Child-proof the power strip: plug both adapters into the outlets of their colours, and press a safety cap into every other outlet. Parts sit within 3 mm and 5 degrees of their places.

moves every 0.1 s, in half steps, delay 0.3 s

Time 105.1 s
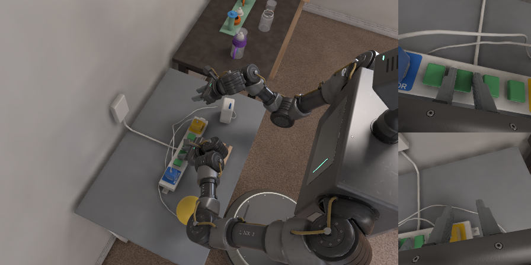C562 R499751432439574526540500592038e591747411 L485784379439574527540500592027e510727290

hold
hold
hold
hold
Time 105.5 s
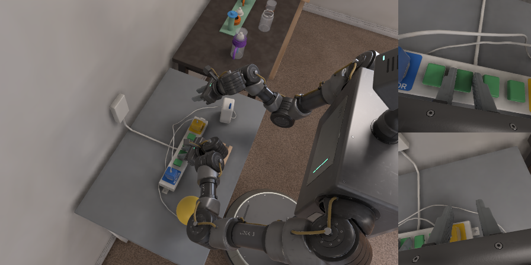C562 R499751432439574526540500592038e591747411 L485784379439574527540500592027e510727290

hold
L500500500500500500511
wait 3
L502498499
L511480496
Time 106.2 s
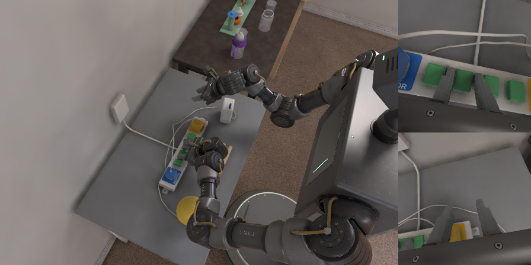C562 R499751432439574526540500592038e591747411 L485784379439574527540500592038e510727290

L523460487500500500507
L530446464499500498500
L527446439498500494506
L506460417497500492500
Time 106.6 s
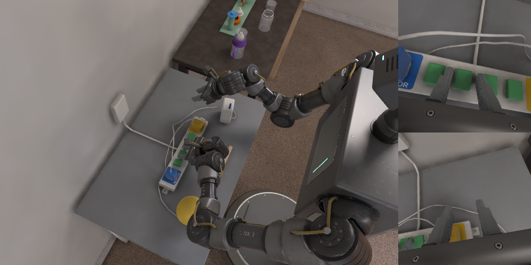C562 R499751432439574526540500592038e591747411 L486782379439575527540500592044e510727289

L485476405496500495503
L468488399496498495500
L461496408
L458514441
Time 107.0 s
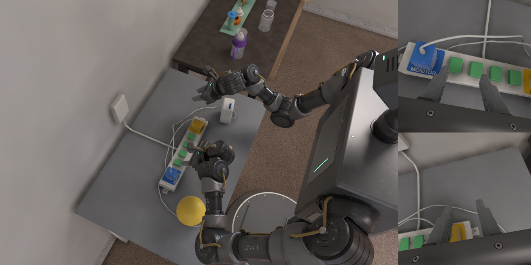C562 R499751432438574526540500592038e591747411 L490772367442577526540499592054e517735279

L458530479499500498500
L460542506
L466544517
L469536515
